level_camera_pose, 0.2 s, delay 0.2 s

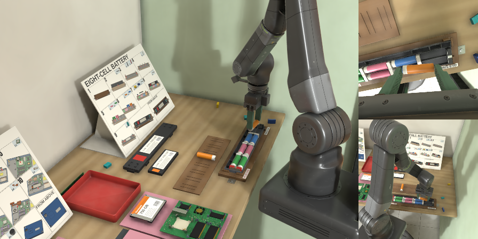R 264 759 1349, -1 100 -1, 53 1 85, 64. Base. Camera 842, 0 49 87, 100 1 0
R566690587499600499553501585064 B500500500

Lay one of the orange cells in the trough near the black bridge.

R573695595500600500539500592055
